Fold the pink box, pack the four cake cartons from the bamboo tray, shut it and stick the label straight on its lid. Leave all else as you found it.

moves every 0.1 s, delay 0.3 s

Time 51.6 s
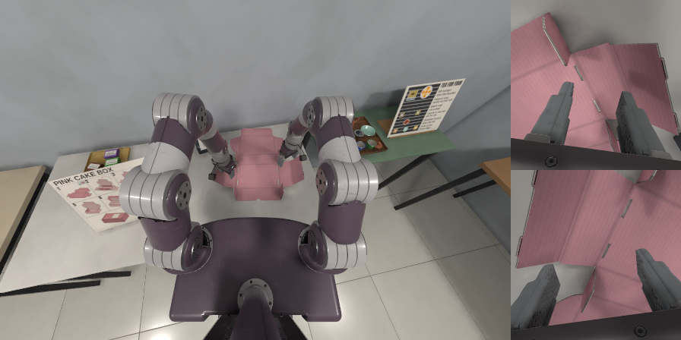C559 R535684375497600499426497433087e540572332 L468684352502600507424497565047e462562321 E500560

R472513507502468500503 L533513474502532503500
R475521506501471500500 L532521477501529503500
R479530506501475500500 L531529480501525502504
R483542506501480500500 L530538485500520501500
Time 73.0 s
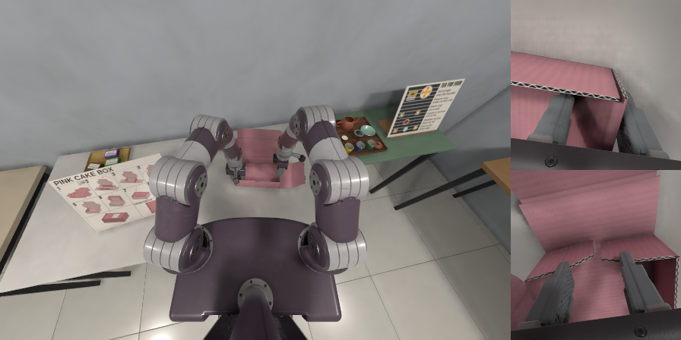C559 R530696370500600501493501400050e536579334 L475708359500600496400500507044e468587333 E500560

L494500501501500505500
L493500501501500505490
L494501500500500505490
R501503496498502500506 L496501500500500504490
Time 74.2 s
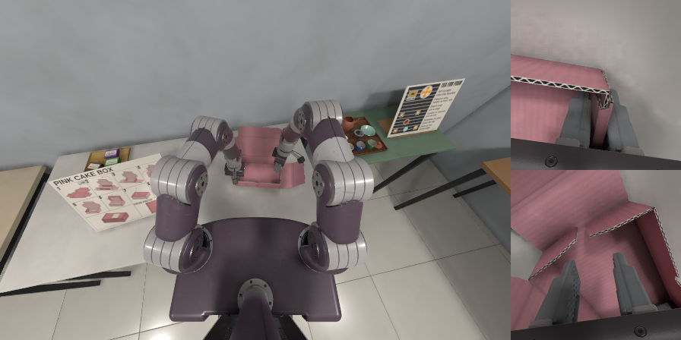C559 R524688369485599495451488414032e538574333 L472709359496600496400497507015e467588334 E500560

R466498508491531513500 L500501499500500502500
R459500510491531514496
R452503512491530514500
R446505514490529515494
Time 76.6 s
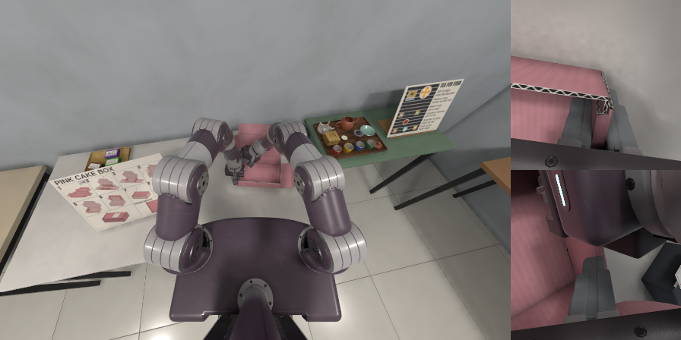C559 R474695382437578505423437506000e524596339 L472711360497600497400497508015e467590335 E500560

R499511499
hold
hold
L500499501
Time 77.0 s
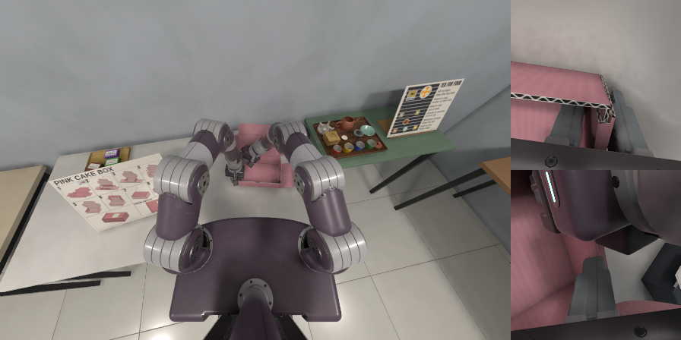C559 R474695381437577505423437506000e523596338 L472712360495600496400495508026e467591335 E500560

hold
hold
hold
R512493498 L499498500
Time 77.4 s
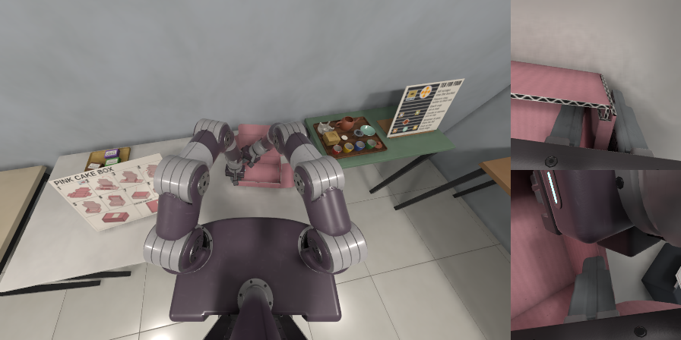C559 R474695381437577505423437506000e524597338 L472712360495600497400495508026e468591335 E500560

R526479496500500496510 L499497500
R540476492499499492508
R552482486498499488500
R558488483497499484505
R560492483497499480508 L501498500
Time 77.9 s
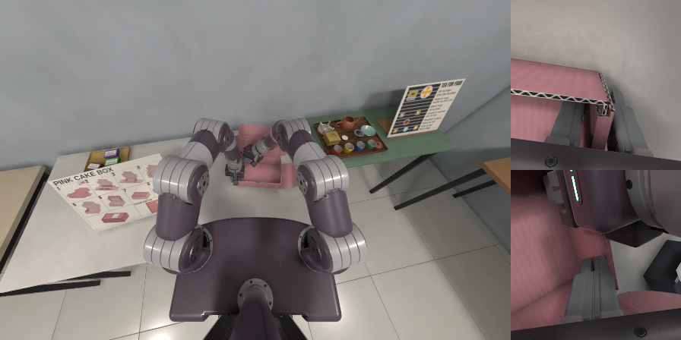C559 R482690379439579505421439506010e529587336 L472711359495600496400495508026e468590333 E500560

R560494484497499477500 L501490506499499499500
R560494485498499475503 L502481512497499498500
R561495485499499476500e508478498 L502477516496500497500e497495501
R561496485499500478500e505489500 L502478515497500497500e494492502
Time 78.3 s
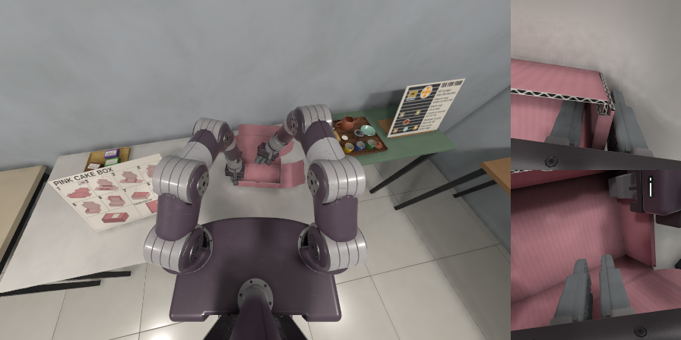C559 R506686374460592501408460508014e536575334 L472710359495600496400495508026e467589334 E500560

R561497486499500480500 L501485509498500498500
R561498487500500483503 L500495502499500499473
R560499489500499485500
R559500490500499487500
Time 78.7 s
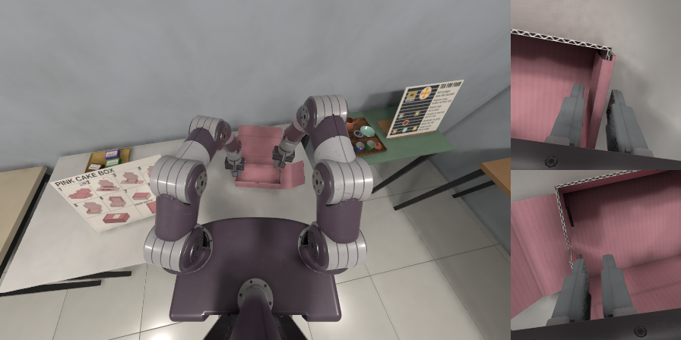C559 R532686368492600499401492508017e541569332 L473703366499600492400499508026e465587334 E500560

R557503493500500490500
R551509494499500492500
R533526496
R514539498
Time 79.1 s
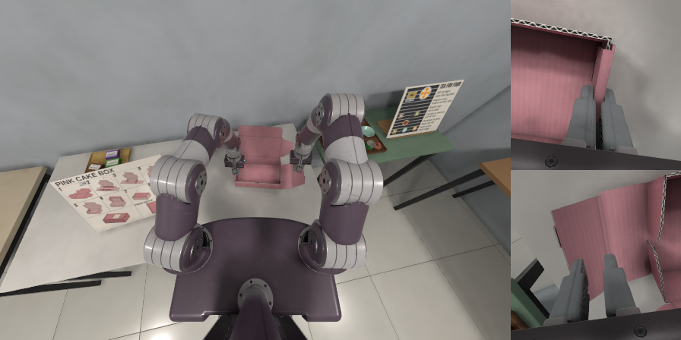C559 R558687363511599500401511508020e551569331 L473703366499600491400500508008e465587335 E500560

R503529499
hold
R499500499501500499500
hold
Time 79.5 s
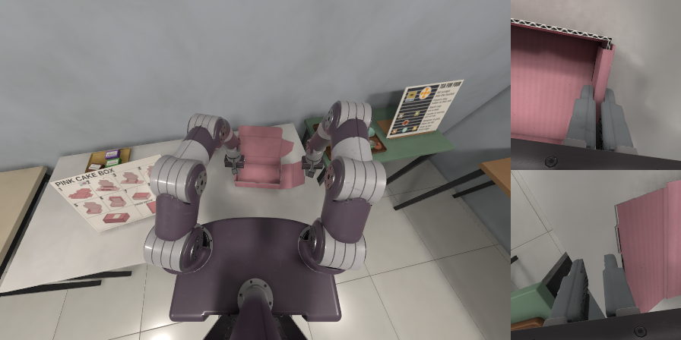C559 R570699362516599498402516508020e556579334 L473703366499600491400500508008e465587334 E500560

hold
hold
hold
hold
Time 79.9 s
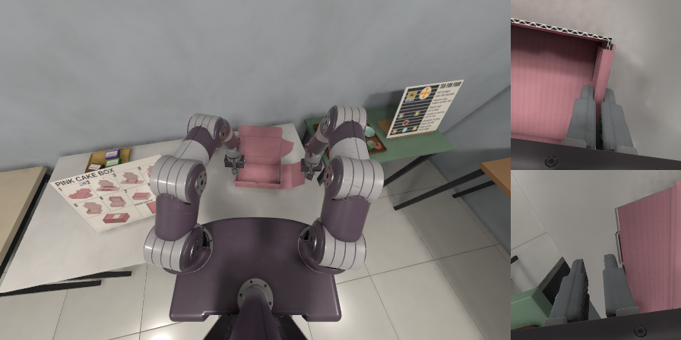C559 R570700362517599499402517508020e556580334 L473703366499600491400500507008e465587335 E500560

L499500498
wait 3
R492498501
R484495501500499500503
R479486500500499501500
R476479498
R474476497500500502500
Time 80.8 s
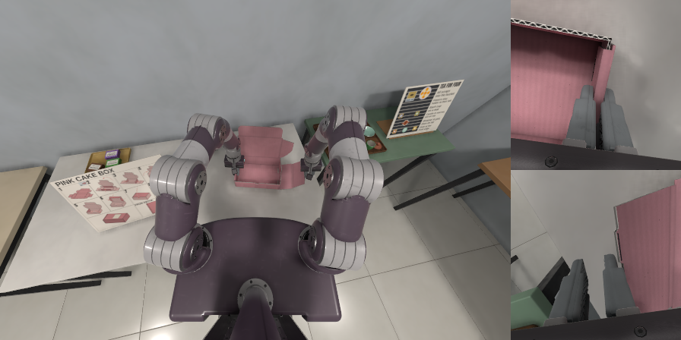C559 R568699363517599499402517508020e553579334 L472703366499600491400500507008e465587334 E500560

R473477496500500503508
R467479495500500504500
R461482494500500504510
R460489493500500505500
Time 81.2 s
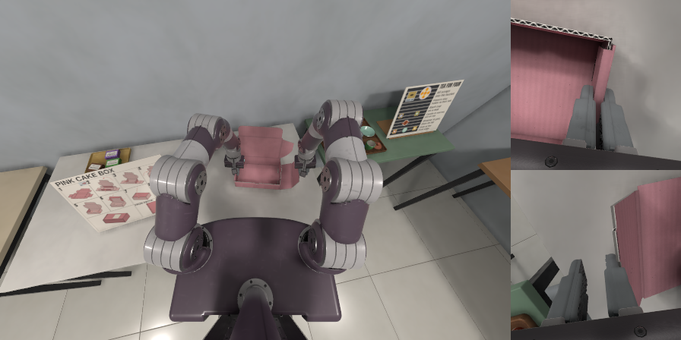C559 R558690363515599499401515507030e547570331 L473703366499600491400500508008e465587335 E500560

R462496492500500505512
R468504491500500505500
R474510491500500505500
R479517492500500505500
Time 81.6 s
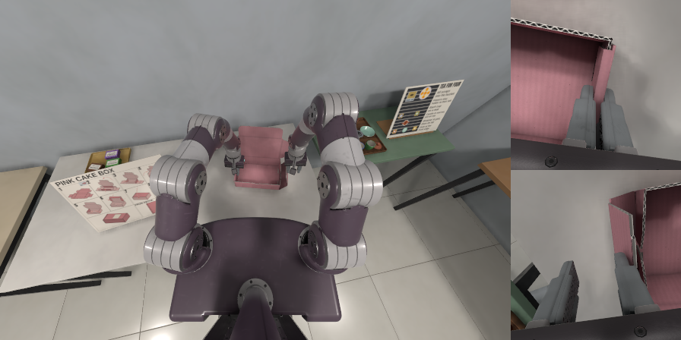C559 R542684361509600500401509507051e539566328 L473703366499600491400500508008e465587335 E500560

R482522493500500505500
R488526492498499503500
R495528492496499502500
R498530493497500501500
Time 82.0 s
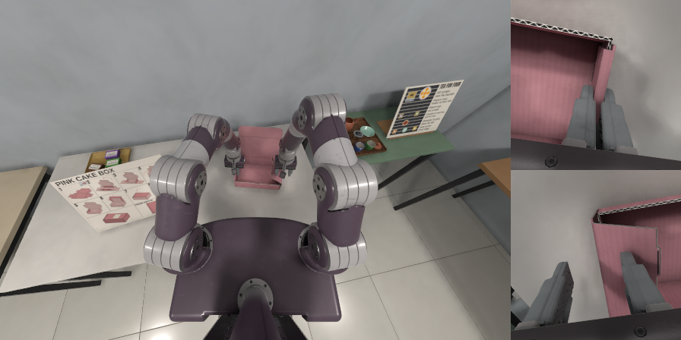C559 R531690358502600500400502508052e534570330 L473703366499600491400500508008e465587335 E500560

R500530495
R500527496500500500497
R500522497500500500492
R501515498
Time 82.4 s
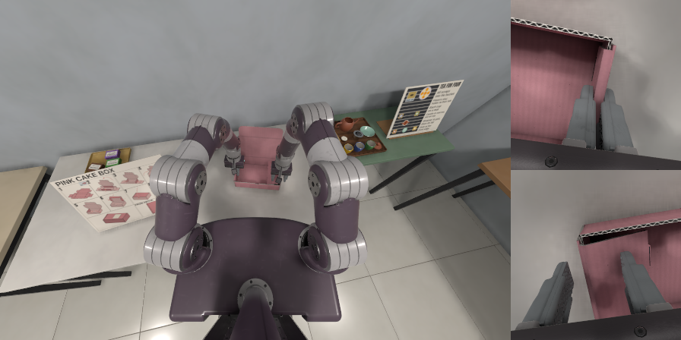C559 R528702355499600497400499507052e533580334 L473703366499600491400500508008e465587335 E500560

R501509499500499499496
R503504499500500498500
R505500499500500496480
R506499499500500495500
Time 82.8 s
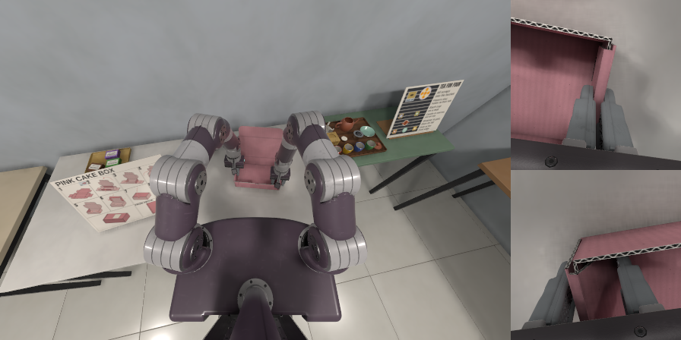C559 R528710355499600497400499507040e532587336 L473703366499600491400500508008e465587335 E500560

R505499499500500495490
R505499499500500497490
R503499499500500498493 L501500499501500500521
R501499499500500500493
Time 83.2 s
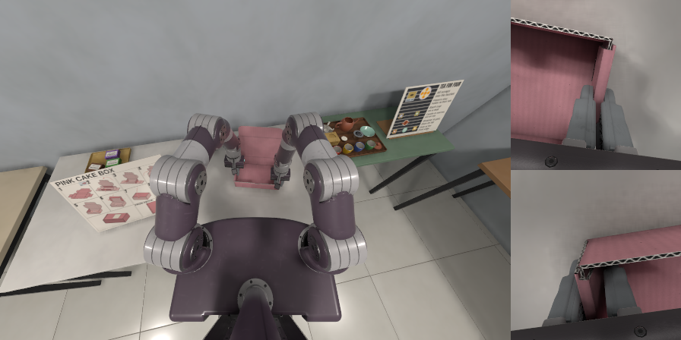C559 R530711355504600497400505507018e531587336 L472703366499600491400500508008e465587335 E500560

R501499499500499501493 L501497500500500500515
L505481501500499497500
L511467503500499492488
L527471505499499482500
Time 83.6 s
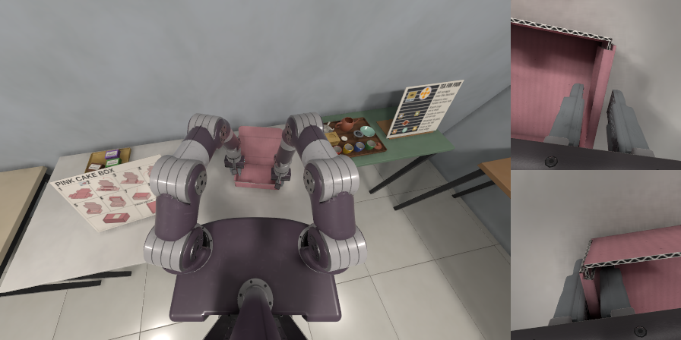C559 R531710355504600497400505508014e532587336 L473703366499600491400500508029e465587334 E500560

L544482509498499473490
R496499503500499497492 L558490512499499470500
R500500500500500500490 L497501498500500502475
R500499501500499500490 L485503493500500508500
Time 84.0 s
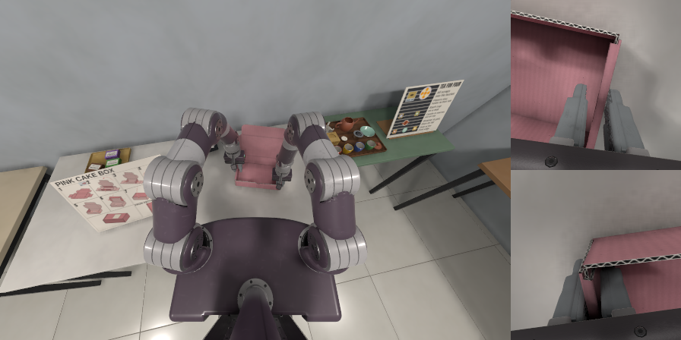C559 R532711354502600497400503508019e535586337 L479692368516598490402517508027e462580333 E500560

R499500498499498498490 L500499498
R499499499499499498490
R499499499500500499490
R500499499500499499490
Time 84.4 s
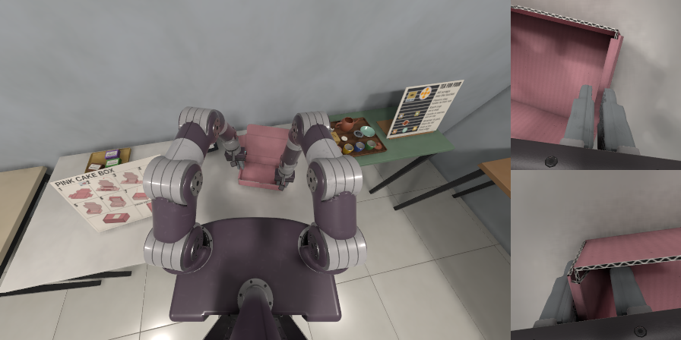C559 R533711353501600497400501510030e535586337 L481691369520597490403521509004e462580333 E500560

R501499499500499499493
R501499499500500499493 L502499499500499499495
R500499498500501497493 L519497500499500491500
R501499498500501495500 L541495501498501482500
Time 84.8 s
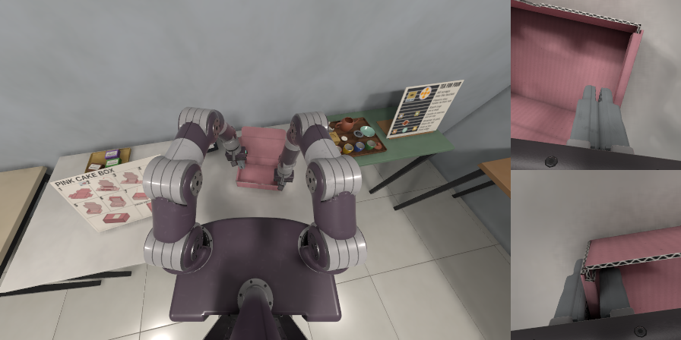C559 R533711353502600496400502509014e535586336 L482691369522597490403523508004e462580333 E500560

L553496503499501480500
L556499504500500482500
L555501504501499485500
L554501504503498487500
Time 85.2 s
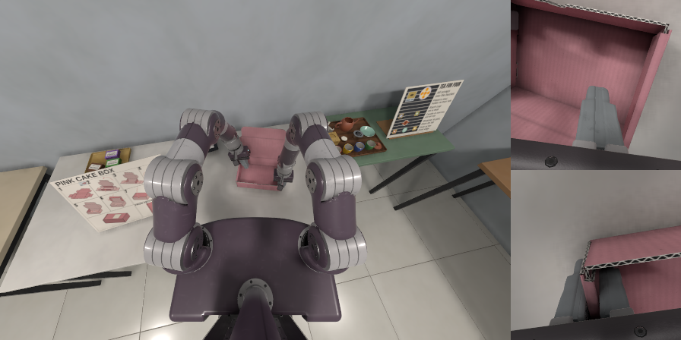C559 R533710353504600496401504510014e534586336 L493690370537592488408539508000e464584334 E500560

R500500499500500498500 L553502504503497489500
L550503504503497490500
L543505502502498493500
L535507499
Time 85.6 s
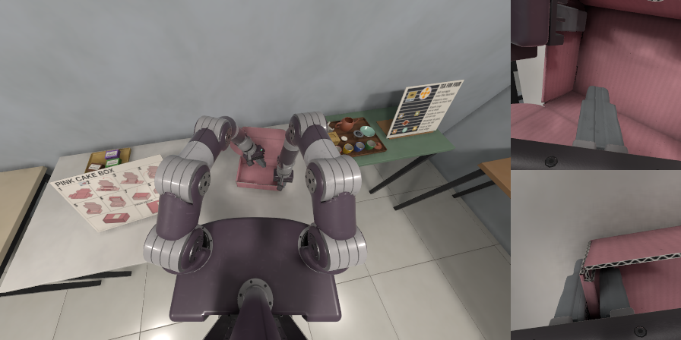C559 R533711352504600496401505510014e534586336 L517691372555583491417556508000e472592334 E500560

L522509497
L509509498501500499500
L502506499
hold
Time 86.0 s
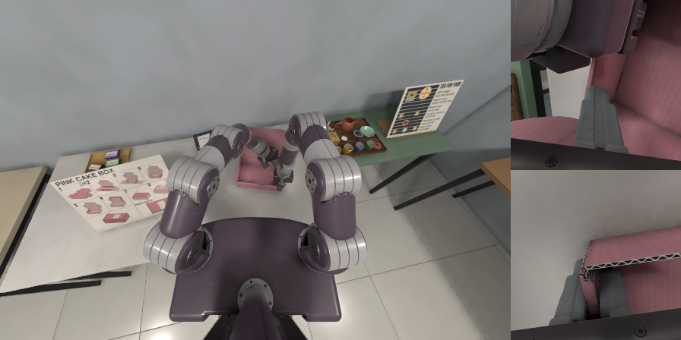C559 R533711352504600496401504510014e534586336 L534694373561579493422562507000e479599333 E500560

hold
R500502500 L499504499
R500506500 L500506499
R500509500 L500508499
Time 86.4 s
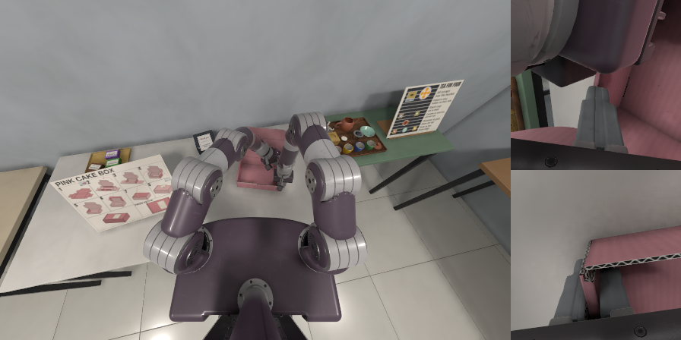C559 R533711352504600496401504511014e534587336 L535696373562578494422562507000e480600333 E500560

R500511500 L500510499
R500511500
hold
hold
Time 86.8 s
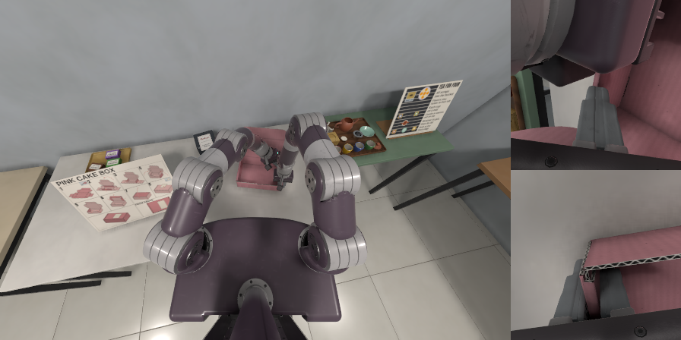C559 R533712354504600497401504511015e534588338 L535697374563578494423563508000e480602335 E500560

R500508500499499498512
R500507500
R500505500 L501508499
L500510499
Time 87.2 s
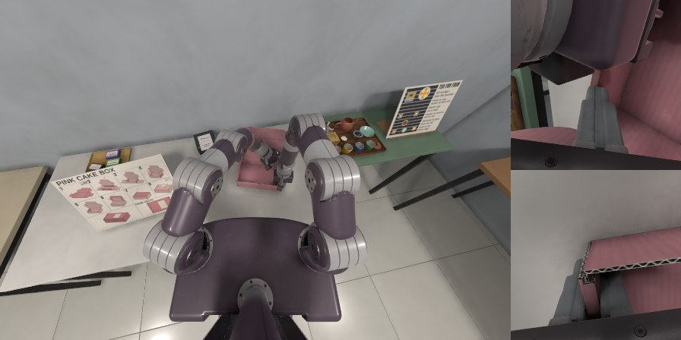C559 R533712354504600497401504511014e534588338 L535697374563578494423563507000e480602335 E500560

L500511499
hold
R501499501
hold
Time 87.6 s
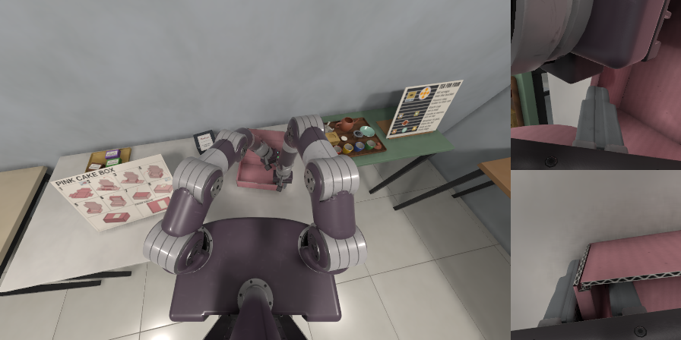C559 R533713353506600497401506510027e534589338 L535697374563577493423564507000e480602335 E500560

hold
hold
hold
hold
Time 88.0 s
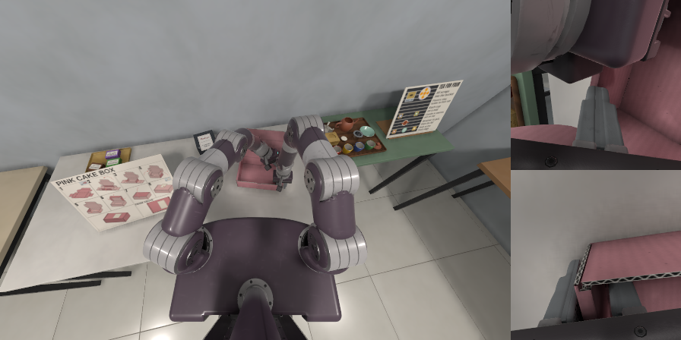C559 R533713353506600497401506510027e533589338 L535697374563577493423564507000e480603335 E500560

R501500501
hold
hold
hold
R500498500 L488493496
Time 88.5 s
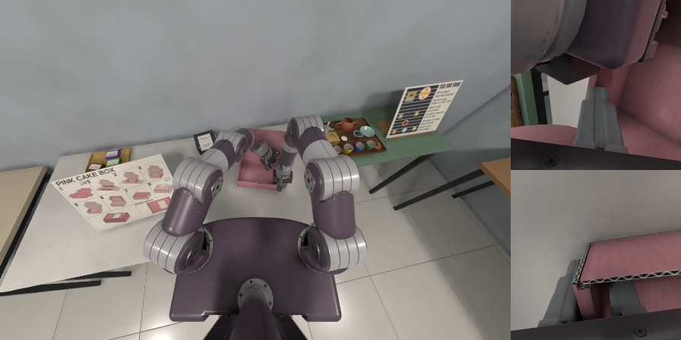C559 R534713354506600496401506510027e534589337 L535698374563577493423564507000e480603335 E500560

R500497501 L473479494500501504510
L456475495500502508508
L443481493500502513511
L438483491500500514500
R500496501500501500500 L438481489501498512509
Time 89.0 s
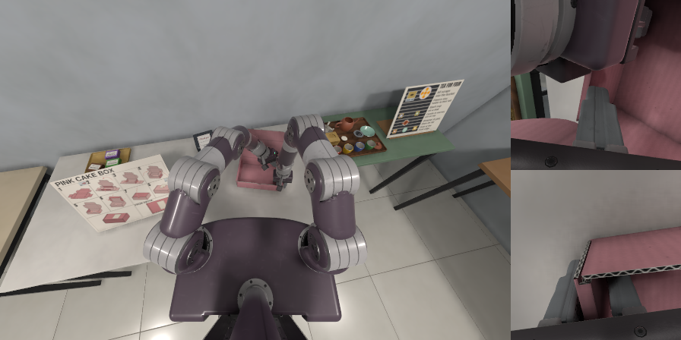C559 R533713353506600496401506510027e533588336 L527692371561579493421561508007e474592333 E500560

R501480513497501503500 L439479486501497510500
R501466523495501506500 L440476483502496508509
R500474518 L440475482502495507500
R500489507499500502473 L440475481502495507509
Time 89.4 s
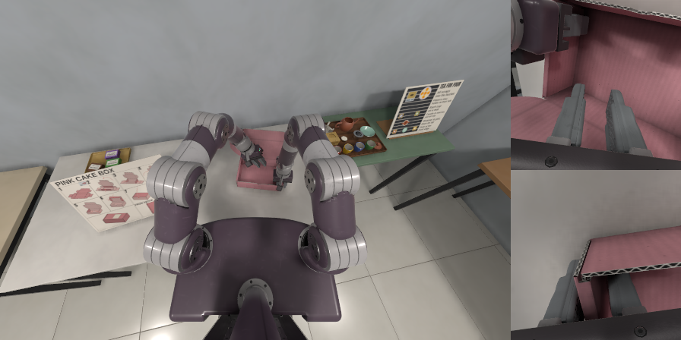C559 R533711354505600495401506510027e535586337 L501685368546588495412547507025e463577329 E500560

L440475481502495507500
L440474481502495507509
L440475482502494507500
R500500499 L440475482502494507510
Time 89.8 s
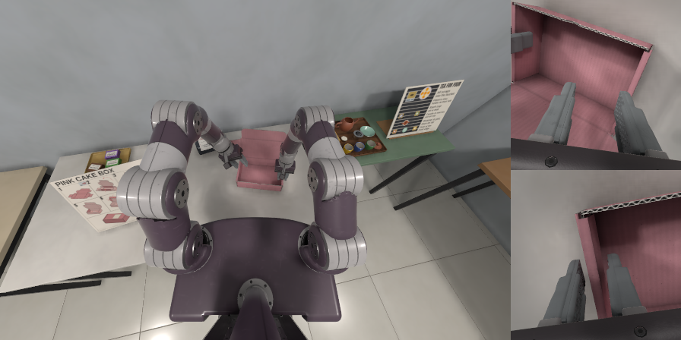C559 R534702360500600491401501511011e537582337 L476674361538592502408538502043e451562319 E500560

L440475482502495507500
R499500498 L440475482502495507512
R496499495500501500500 L439475483502494508500
R490499491500502500500 L439475485503494508512
